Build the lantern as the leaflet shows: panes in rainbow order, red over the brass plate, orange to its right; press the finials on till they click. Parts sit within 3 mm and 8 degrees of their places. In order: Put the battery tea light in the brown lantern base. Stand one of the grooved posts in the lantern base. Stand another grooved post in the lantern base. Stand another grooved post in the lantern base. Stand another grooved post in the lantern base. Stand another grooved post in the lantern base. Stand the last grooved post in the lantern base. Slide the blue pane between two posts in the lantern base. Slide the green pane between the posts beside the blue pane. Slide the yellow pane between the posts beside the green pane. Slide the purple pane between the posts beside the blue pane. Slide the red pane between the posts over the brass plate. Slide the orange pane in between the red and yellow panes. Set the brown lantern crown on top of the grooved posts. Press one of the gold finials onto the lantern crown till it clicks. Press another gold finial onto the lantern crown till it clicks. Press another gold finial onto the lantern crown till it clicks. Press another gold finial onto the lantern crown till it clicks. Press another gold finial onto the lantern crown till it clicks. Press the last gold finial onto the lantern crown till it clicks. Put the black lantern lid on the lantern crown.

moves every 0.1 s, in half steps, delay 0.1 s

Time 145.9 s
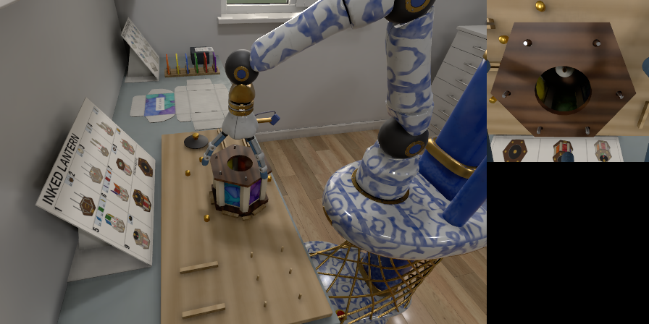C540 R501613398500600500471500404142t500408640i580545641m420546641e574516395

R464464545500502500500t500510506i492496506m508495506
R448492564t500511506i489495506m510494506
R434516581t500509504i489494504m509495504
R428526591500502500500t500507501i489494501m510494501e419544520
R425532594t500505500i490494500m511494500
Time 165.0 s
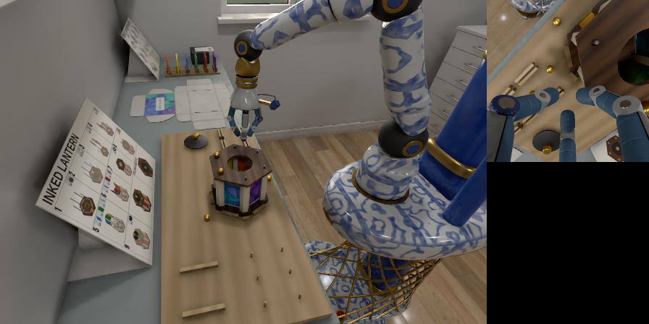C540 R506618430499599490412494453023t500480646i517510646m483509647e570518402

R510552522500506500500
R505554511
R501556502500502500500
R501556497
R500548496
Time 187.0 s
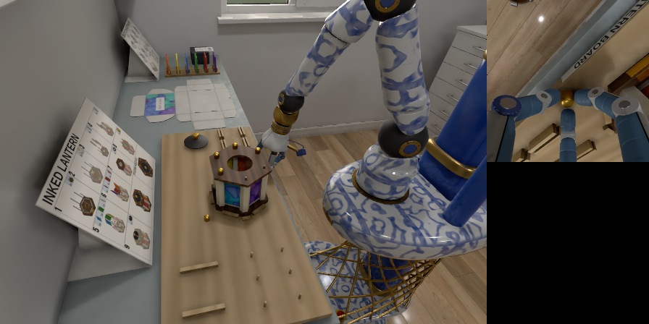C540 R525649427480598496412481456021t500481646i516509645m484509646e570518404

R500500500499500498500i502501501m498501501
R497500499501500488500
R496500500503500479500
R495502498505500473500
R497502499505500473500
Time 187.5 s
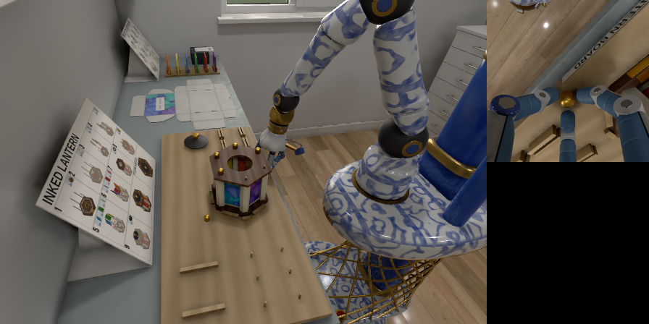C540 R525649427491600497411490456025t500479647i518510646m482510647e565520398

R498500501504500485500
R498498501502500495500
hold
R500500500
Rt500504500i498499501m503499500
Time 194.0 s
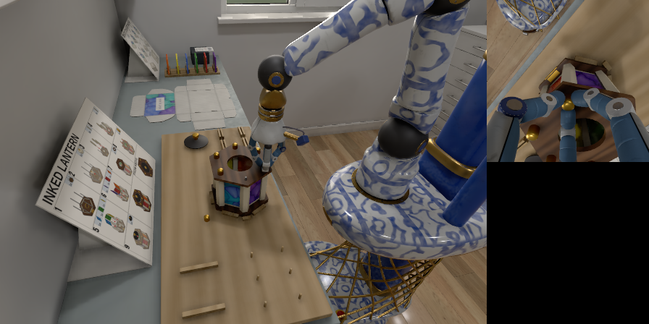C540 R519618394500600500410500457012t500486645i512507646m487508647e588512392

Rt500499499i501501499m499501499
Rt500498499i501501499m498501499
R500498500t500498500
R500482500
R500464500t500498501i502501501m498501501
R489454494502500499500t500498501i503502501
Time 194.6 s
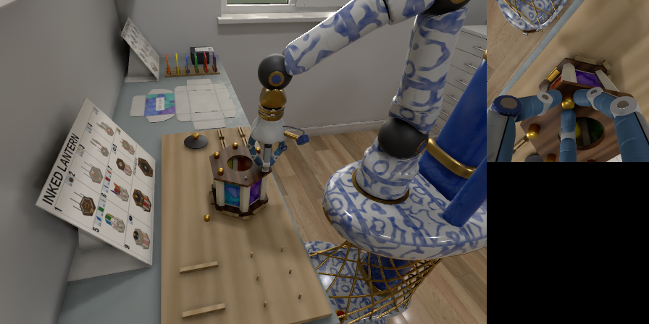C540 R519615394500600500410500457017t500484645i514508645m485509645e590512393

R474456486502502499500t500495501i505503501m496502501
R450476473503506497500t500495501
R427500461505510496500i503502500m497501500e428522439
R405514452505512496500i502501500m498501500e408538426
R396520442505512497500
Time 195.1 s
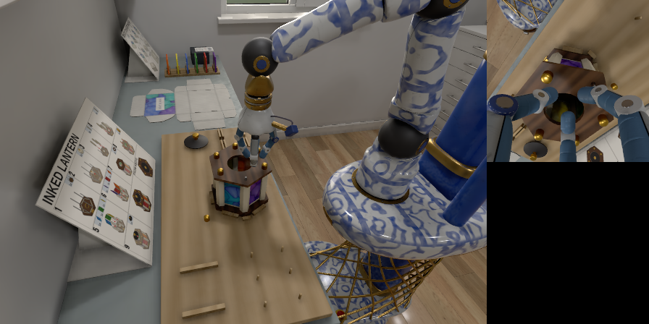C540 R506609388503600503408504462028t500478646i519511646m481511646e576516383

R398528446505512497500
R404538450504512498500
R424546460502508499500
R449552475502506499500
R467556487501504502500
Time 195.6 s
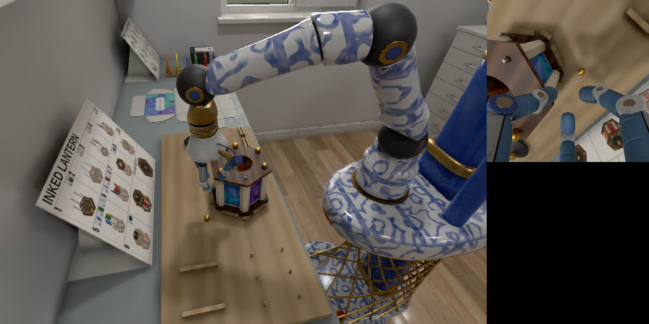C540 R482618375508599508405510471030t500478646i520512646m480512646e554533371

R479560492
R489560496499502503500
R496560502
R500554504
R502544504
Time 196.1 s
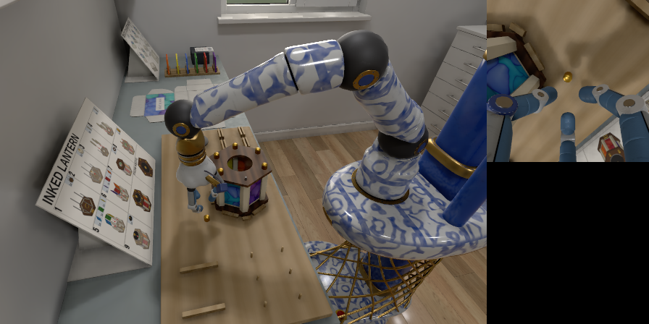C540 R478634374508599508404509473030t500478646i520512646m480512646e547540368

R503524501
R503508501
hold
hold
R501514502502500499500
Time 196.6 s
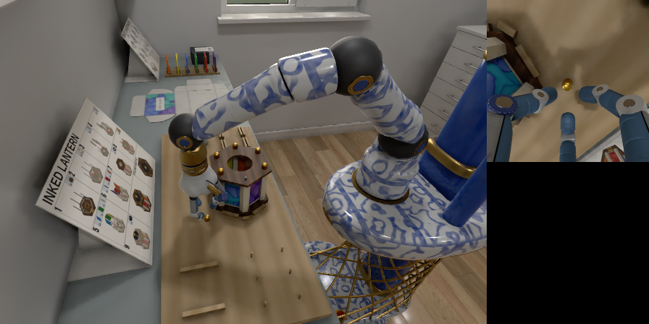C540 R479639374507599508404509473030t500478646i520512646m480512646e547540368

R502528504e493514490
R502534504e491514491
R504534505t500502500i498499500m502499500e491512495
R504532505t500508500i493496500m507496500e490512498
R503526503t500511500i490494500m510494500e492510497
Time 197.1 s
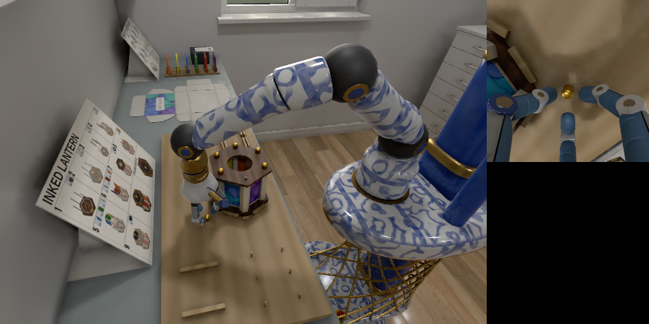C540 R479647375508599508404510473027t500479646i519511647m481511646e544544367

R501514502t500503499i496498498m504498498
Rt500512494i484491491m516491491
R500500500t500520488i475485482m525486482
R500500500t500524485i471483477m529483478
Rt500519490i476486484m523487485
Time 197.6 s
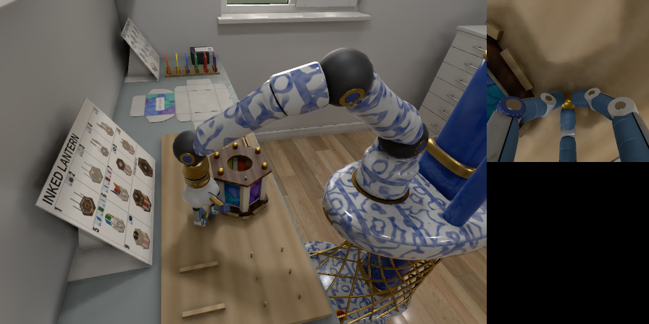C540 R480649375508599508404510474009t500488645i511506645m489506644e544544366

hold
R500496500m523487484
R499482498
R498462496
R501440497
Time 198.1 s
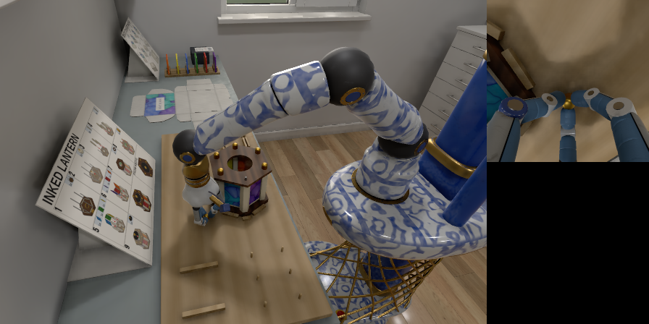C540 R479647375507599508404509473009t500488645i511506646m489506645e545543367

R504424498t500517490i477487484m522487485
R514418502t500518489i476486482m523486483
R527420505t500520487i473485479m526485480
R545418512t500522486i471484477m528484478
R562416520t500523485i470483475m529483476
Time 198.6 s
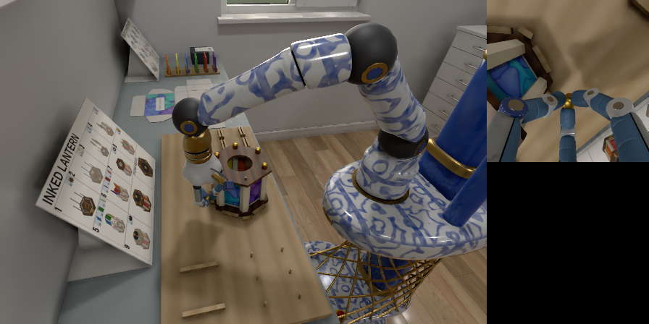C540 R484626376507599508404509473008t500489645i511506646m489506645e556531370

R577424524
R581438527
R570456523
R555474519
R534498511
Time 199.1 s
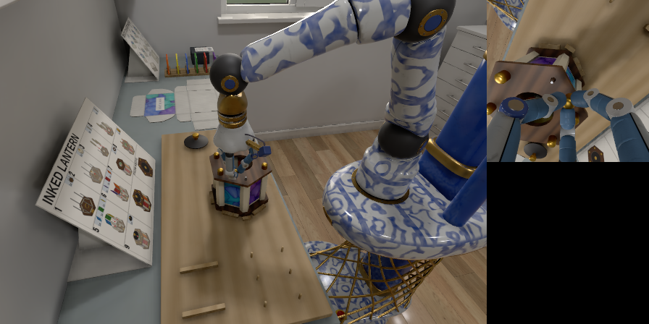C540 R503610382506599508404508473008t500489645i511506645m489506645e575517379

R516516506
R505516502i470483474m530483476
hold
R502500499499500498500
Rt500518489i475486481m524486482
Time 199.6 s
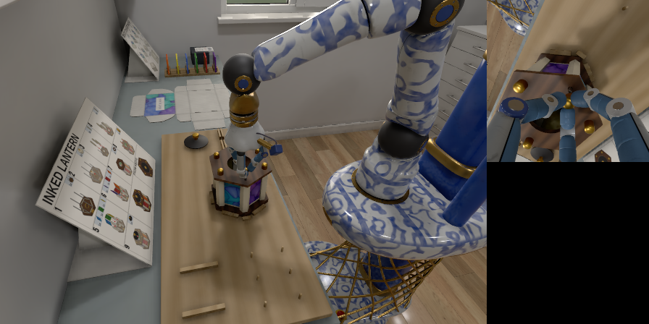C540 R506612383508599508404509473008t500489645i511506645m489506645e576517380

Rt500515491i478487484m521488485
hold
R498504501t500516491m522488485
R498510501500500496500
R500512500
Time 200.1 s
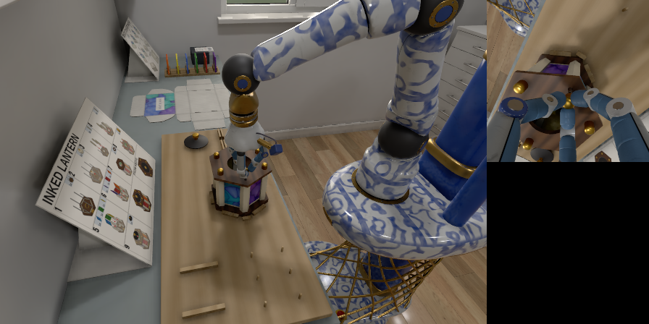C540 R506612383508599508404510473008t500489645i511506646m489506645e574518379

R500512500
R500510500499500498500e495506489
R498510501
R499512498
R500500500t500519489i474486481m525486483
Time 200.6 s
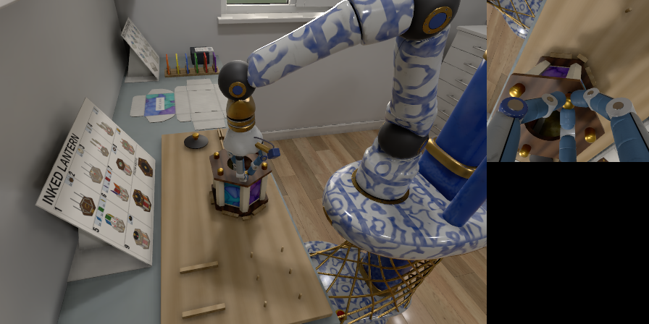C540 R506615383511599508404513473008t500489645i511506645m489506645e573519377

hold
Rm525486482
hold
hold
hold
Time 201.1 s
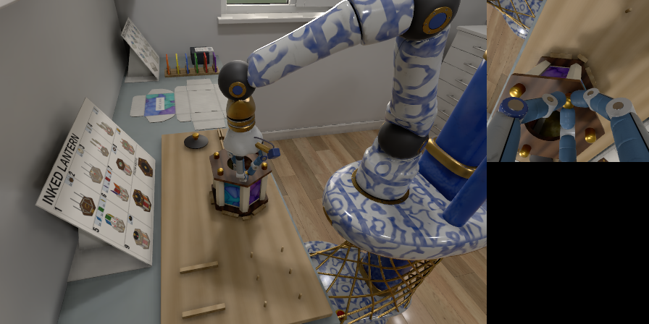C540 R506615383511599508404513473008t500489645i511506645m489506645e573519378

R498494501t500517490i476487482m523487483
R498488501t500515491i478489484m521488485
R500484500i478489485
R502486499m521489486
R500492500
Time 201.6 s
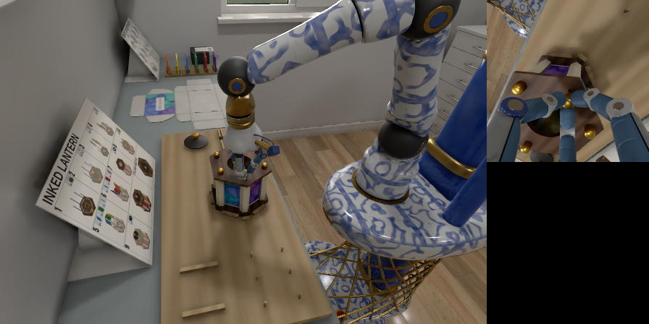C540 R506612383511599508404513473008t500489645i511506645m489506646e574518378

hold
hold
hold
R500502500
R500508500500500496500
R500512500501500493500
